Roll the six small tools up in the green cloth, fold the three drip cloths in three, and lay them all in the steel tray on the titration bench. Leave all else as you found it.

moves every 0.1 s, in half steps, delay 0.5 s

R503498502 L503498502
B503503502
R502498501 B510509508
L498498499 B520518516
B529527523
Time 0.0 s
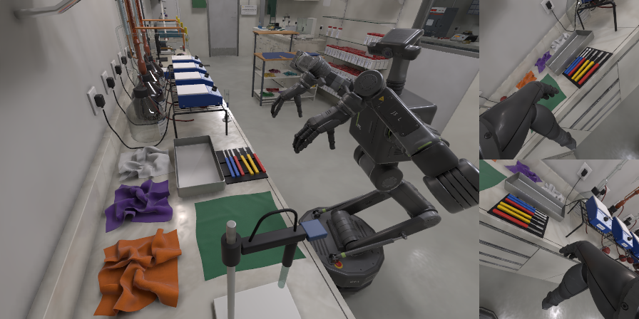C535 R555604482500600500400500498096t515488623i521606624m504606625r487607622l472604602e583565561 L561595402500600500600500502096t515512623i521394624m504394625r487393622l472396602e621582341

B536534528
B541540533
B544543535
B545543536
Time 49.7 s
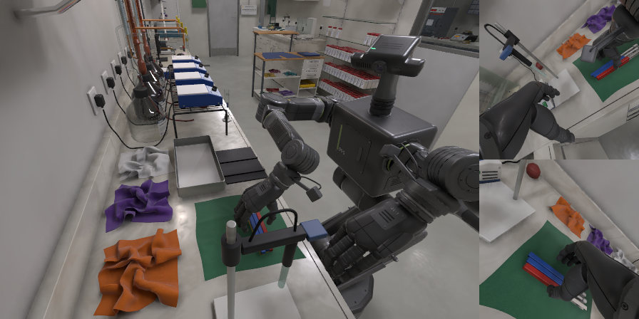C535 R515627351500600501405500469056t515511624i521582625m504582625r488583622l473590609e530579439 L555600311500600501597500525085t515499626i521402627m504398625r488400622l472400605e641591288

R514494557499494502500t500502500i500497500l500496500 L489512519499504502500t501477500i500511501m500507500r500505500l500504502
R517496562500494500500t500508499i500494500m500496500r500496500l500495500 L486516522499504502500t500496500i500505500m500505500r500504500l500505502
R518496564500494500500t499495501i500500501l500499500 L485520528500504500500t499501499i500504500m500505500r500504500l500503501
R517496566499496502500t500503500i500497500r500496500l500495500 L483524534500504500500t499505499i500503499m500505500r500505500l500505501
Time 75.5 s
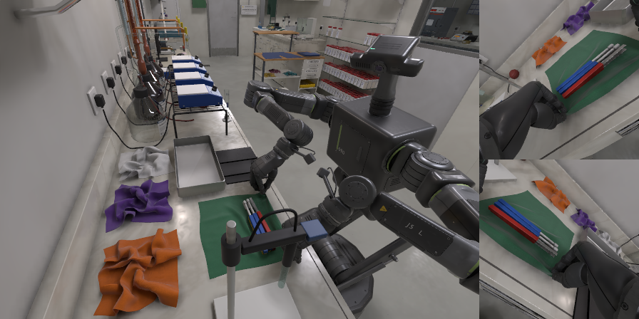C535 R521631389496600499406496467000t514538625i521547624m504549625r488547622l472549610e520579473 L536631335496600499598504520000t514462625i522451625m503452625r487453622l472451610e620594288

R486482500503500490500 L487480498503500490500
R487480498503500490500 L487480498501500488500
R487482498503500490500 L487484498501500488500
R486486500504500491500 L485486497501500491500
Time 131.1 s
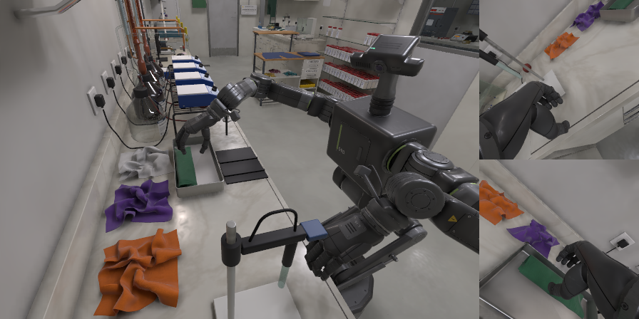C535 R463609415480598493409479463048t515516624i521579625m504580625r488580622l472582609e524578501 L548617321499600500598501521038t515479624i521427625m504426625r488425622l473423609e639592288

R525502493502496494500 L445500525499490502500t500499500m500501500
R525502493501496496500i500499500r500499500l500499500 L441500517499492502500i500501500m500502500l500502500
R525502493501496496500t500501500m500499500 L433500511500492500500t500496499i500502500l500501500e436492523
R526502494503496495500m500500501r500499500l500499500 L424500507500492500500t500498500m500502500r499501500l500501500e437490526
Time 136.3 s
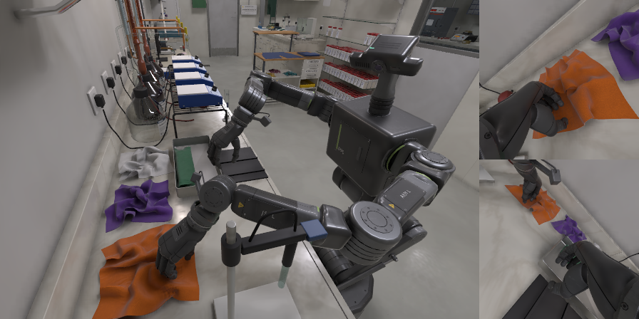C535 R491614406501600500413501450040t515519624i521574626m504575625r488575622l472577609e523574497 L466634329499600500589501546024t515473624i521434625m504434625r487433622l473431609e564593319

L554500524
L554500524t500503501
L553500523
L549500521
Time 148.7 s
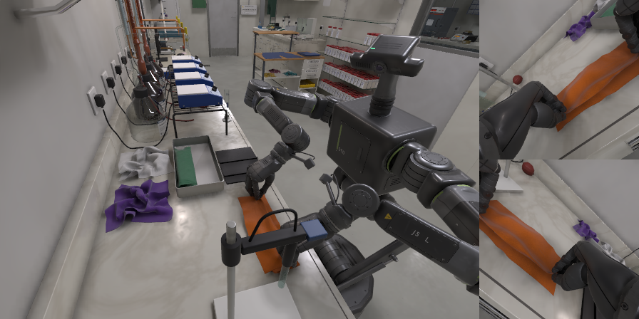C535 R517632383488599495410487459000t515536625i521548625m504548625r488547622l472549609e520577472 L533632333486599498598514516000t515461625i522449626m504450625r487453622l472451610e624595287

R511500505
R509502504501500498500 L505502503
R509506504 L505504503501500498500
R508506503 L505504503
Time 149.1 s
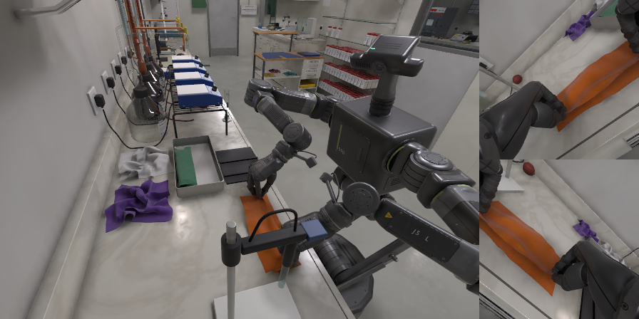C535 R519631384489599495409488459000t515536625i521548625m504548625r488547622l472549609e521577472 L534631333488599498598512516000t515461625i522449626m504450625r487453622l472451610e624595287

R508504503 L503504502
R505502503
L502498504
hold
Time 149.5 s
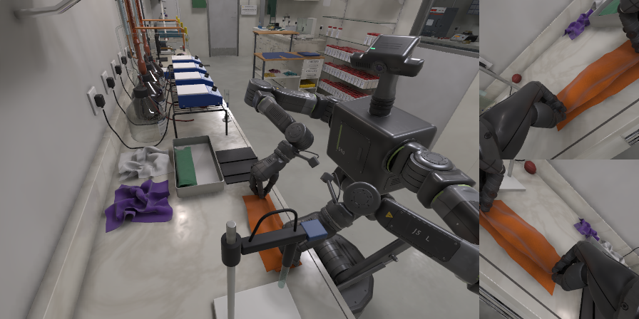C535 R521631385490599496409489459000t515536625i521548625m504548625r488547622l472549609e521577471 L535632334489599498598511516000t515461625i522449626m504450625r487453622l472451610e624595287

hold
R494488501500500497500 L497488500
R490476500 L491476499498500499500
R487468498 L484468498500500497500
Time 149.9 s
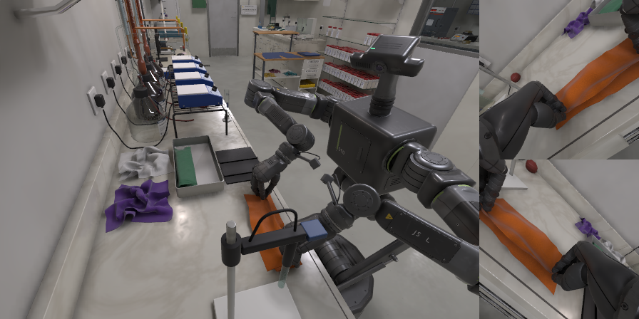C535 R522633385490599496409489459000t515536625i521548625m504548624r488547622l472549609e521577471 L535633334490599499598510516000t515461625i522449626m504451625r487453622l472451610e625595287

R481462496 L480464498
R478462496501500498500 L478462496e482482502
R476464495 L477464494498500499500e479486502
R475468494 L475468494e476492503
R472472495501500498500 L472472495501500498500e471492506
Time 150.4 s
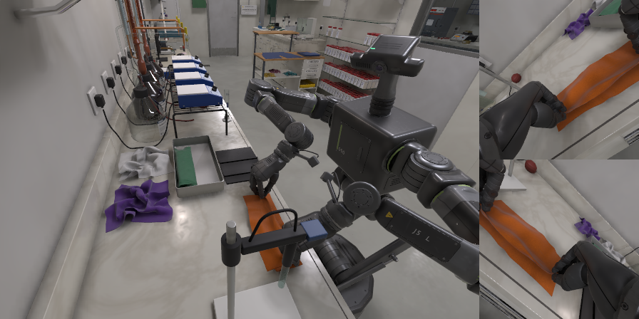C535 R521631385491600496409491459000t515536625i521548625m504548624r488547622l472549609e521576472 L534630333490599499598510516000t515461625i522449626m504450625r487453622l472451610e623595288

R467472494 L467470494501500498500e472492505
R466474493 L467474494e471490506
R470480493 L472478495
R478482496500500500500 L478482496
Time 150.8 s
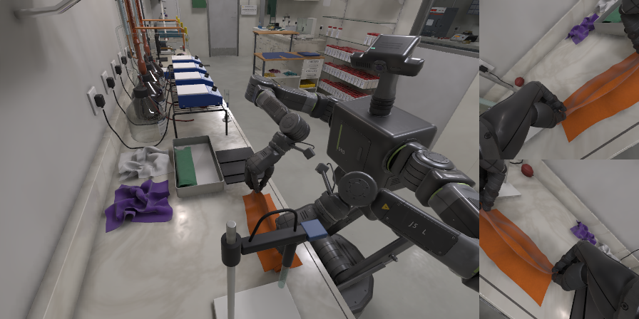C535 R516623383492600497409492459000t515536625i521548625m504548624r488547622l472549609e522573472 L529623332491600499598509516000t515461625i522449626m504451625r487453622l472451610e618592288

R488490499 L491490499
hold
hold
hold
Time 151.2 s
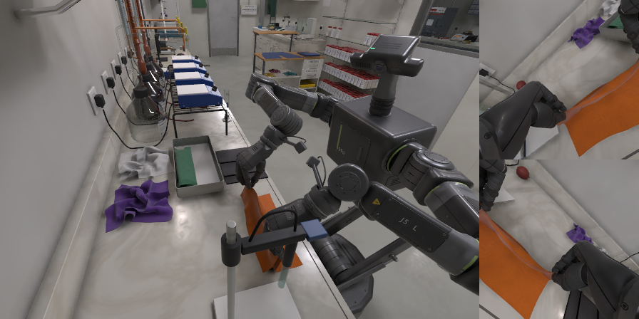C535 R508618381493600497409493459000t515536625i521548625m504548624r488547622l472549609e522571472 L522618330493600499598507516000t515461625i522449626m504451625r487453622l472451610e612590289

L500498503
hold
hold
R515498506 L511498505
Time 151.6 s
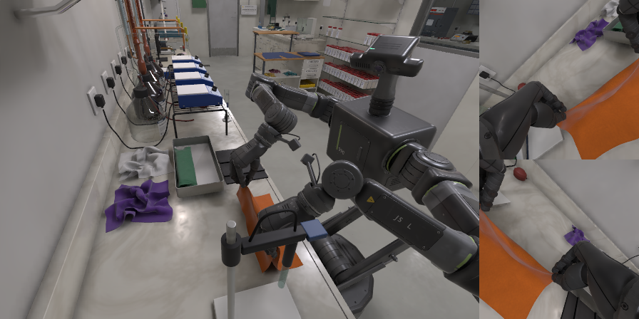C535 R505615380494600498409493459000t515536625i521548625m504548624r488547622l472549609e522571471 L519615329493600499598507516000t515461625i522449626m504451625r487453622l472451610e610589290

R530498509 L524498507
R540498514 L535500510
R546498515 L538502512
R545500513 L537502514500500497500
R541502512 L533504512
R536506511 L530508509
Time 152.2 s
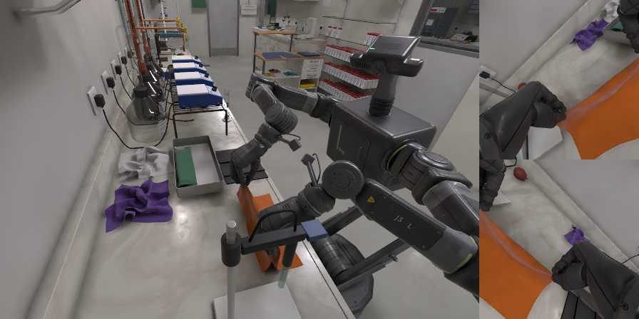C535 R506616380494600497409493459000t515536625i521548625m504548624r488547622l472549609e522571472 L520616330493600499598507516000t515461625i522449626m504451625r487453622l472451610e610590290

R533510512 L529512508
R530516509 L526516509
R527520510 L523520509
R521522508 L519520508
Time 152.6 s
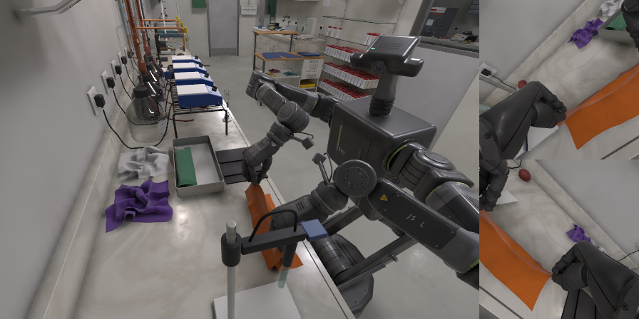C535 R515616383493600497409493459000t515536625i521548625m504548624r488547622l472549609e523570472 L527616332493600499598507516000t515461625i522449626m504451625r487453622l472451610e615590289

R515522506501500498500 L514520508
R509522504 L509520504
R507522505 L505520503
R505522503 L505520503
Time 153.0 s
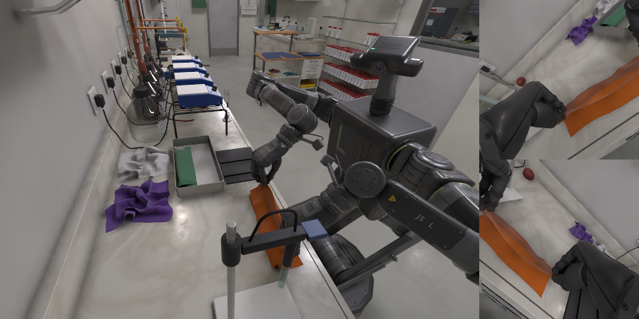C535 R522618385493600497409493459000t515536625i521548625m504548624r488547622l472549609e523570472 L533619333494600499598506516000t515461625i522449626m504450625r487453622l472451610e620591288

R503524502 L503522502
R503524502 L503520502
R503520502 L503518502
R503516502 L503514502
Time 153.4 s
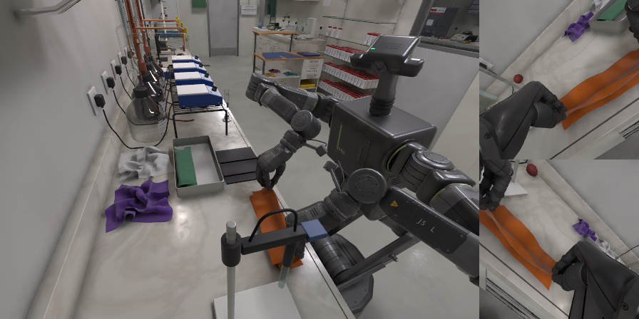C535 R526624386494600498409494459000t515536625i521548625m504548624r488547622l472549609e522572471 L536624334494600499598506516000t515461625i522449626m504451625r487453622l472451610e623593288

R502512504 L500510503
R500506503 L500504503
hold
hold
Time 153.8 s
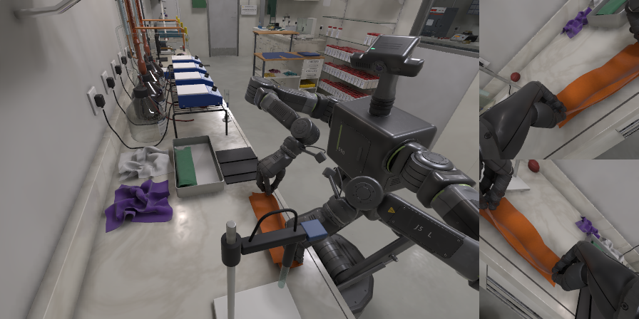C535 R526629386494600498409494459000t515536625i521548625m504548624r488547622l472549609e521575471 L537630334494600499598506516000t515461625i522449626m504451625r487453622l472451610e624594288

hold
Rt501511497i500494498m500499500r500501500 Lt501486496i498507498m501502499
R503496502t501507498i500499499m500503500r500505500l500504500 L503498502t501493497i499502498m500498499r500496500l500496500
Rt500502499i500506500m500507500r500507499l500508500 Lt501500499i499494501m500494500r500492500l500492500
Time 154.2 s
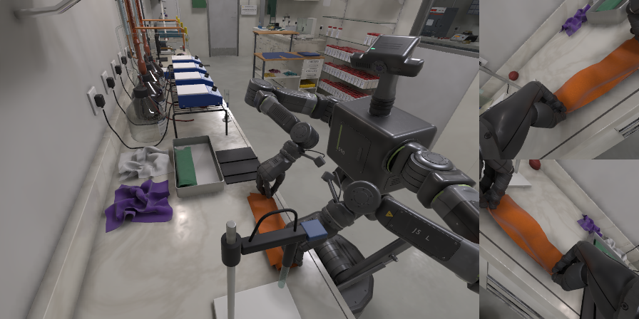C535 R526632386494600498409494459000t515536625i521548625m504548624r488547622l472549609e521576470 L537632334494600499598506516000t515461625i522449626m504451625r487453622l472451610e624595288

Rt500501500i500511502m500508501r500508500l500510500 Lt501503499i500494500m500493500r500492500l500491500
Rt501500500i500512501m500506501r500507500l500506500 Li500492499r500493500l501495500
Ri500505499l500503500 Ll500497500
Ri500499499 Li500498499
hold
Rt500497500i500501500m500503500r500503500l500503500 Lt500502500i500499501m500498500r500497500l500497500
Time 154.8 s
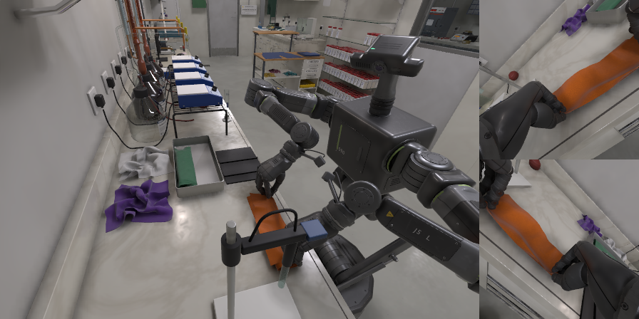C535 R527632386494600498409494459000t515536625i521549625m504550624r488550622l472551609e521576470 L537632334494600499598506516000t514461625i521449626m504449625r487451621l472449609e624595287

R503498502 L502496504
R503496502t500495500i500505500m500505500r500505500l500505500 L502494504t500505500i500496500m500495500r500495500l500495500
R503494502r500503500 L503494502
R500490503t500496500i500504500m500504500r500504500l500504500 L502490501t500505500i500496500m500496500r500496500l500495500
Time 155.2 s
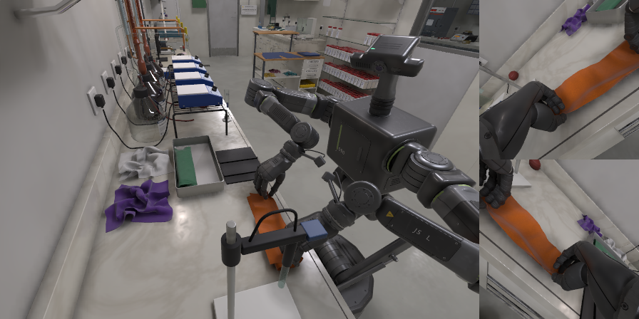C535 R527632386494600498409494459006t515537624i521559625m504557625r488558621l472559609e521576470 L537632334494600499598506516007t515464624i521442625m504443625r487442621l472441609e624595287

R500482503498502499500t500497500i500503500m500503500r500503500l500503500 L499482502500502500500i500496500m500497500
R499476502t500496500i500504500m500504500r500504500l500504500 L498476503t500505500i500495500m500495500r500496500l501495500
R496476499501502498500t500496500i500504500m500504500r500504500l500504500 L496476502501502498500
R491482499502504497500t500496500i500504500m500504500r500504500l500504500 L493480500500504497500t500504500i500496500m500496500r500496500l500496500
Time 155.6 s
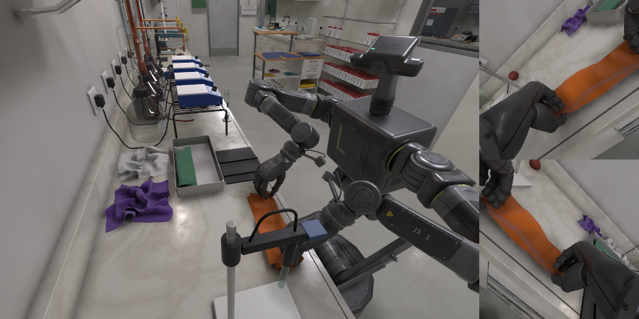C535 R527632386494600498409494459011t515534624i521560625m504560625r488561621l472563609e521576470 L537632334494600499598506516011t515466624i521440626m504440625r487439621l472438609e624595287

R488490496502506497500 L487488498500504497500i500498500m500498500
R479496495501506498500t500497500i500502500m500503500r500502500l500502500 L481494496501506496500t500503500i500497500m500498500r500497500l500498500
R471496492500506497500 L474496496501508496500e482494502
R469496492501506496500t500497500i500502500m500502500r500502500l500502500 L469496495500508497500t500502500i500498500m500498500r500498500l500498500e482490502
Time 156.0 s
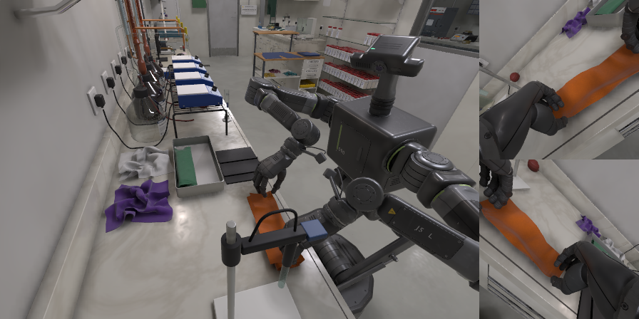C535 R527630386495600497409494460019t515530624i521564625m504564625r488565621l472567609e521574471 L537630334494600499599506515020t515471624i521436625m504436625r487435621l472433609e624594288

R469496492501506498500l500502500 L467496494501508498500e478498504
R470498493501506498500t500498500i500503500m500502500r500503500l500503500 L470498493501508498500t500502500i500498500m500497500r500498500l500497500e477500505
R475498494500506497500r500502500 L476498495498506499500m500498500e480502503
R482498497 L486496500
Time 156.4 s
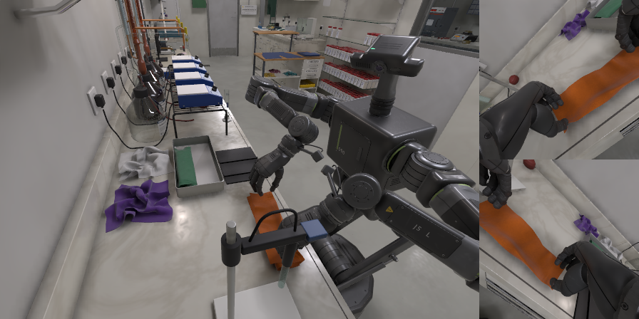C535 R524627385496600499407496463028t515525624i521569625m504569625r488569621l472571609e522573470 L534627334497600500599503512029t515475624i521431625m504431625r487431621l472429609e621594288

L496498502500502500500
R500496503 L500496503
hold
hold
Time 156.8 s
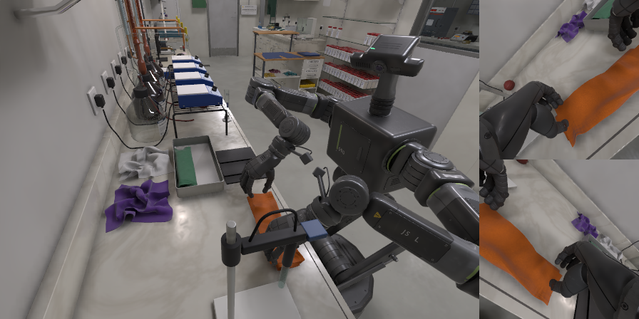C535 R516627383499600500405499468033t515523624i521571625m504571625r488572622l472574609e522574468 L527627332499600501600501505033t514477624i521429625m504429625r487429621l472427609e616593288

R500508503t500499500m500501500 L500506503t501502500i500499500m500499500r501498500l500499500
R499516502501502498500r500501500l500501500 L500516503500500497500t501503500i500497500m500498500r501497500l500498500
R499524502502502497500 L503524502501502496500i500498500m500498500r500498500
R500526500501502496500t501499500i500501500 L503526502500502497500t500503500i500498500m500498500r500498500l500498500
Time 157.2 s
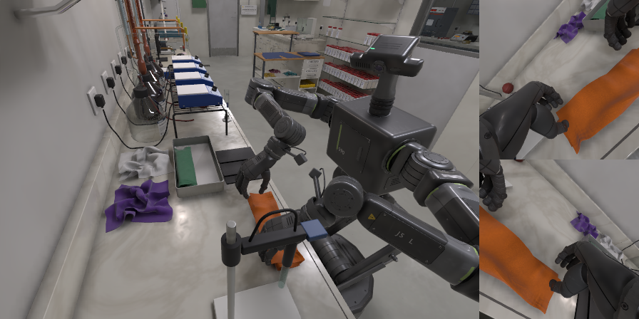C535 R514627382500600500405500469035t515522624i521572625m504572625r488573622l472575609e521575468 L525626331500600500600500504036t514478624i521428625m504428625r487427621l472425609e614593289

R502522501 L503522502500502497500m500498500l500498500
R500516503501502498500 L502516504500502497500i500499500
R500508503 L500508503
hold
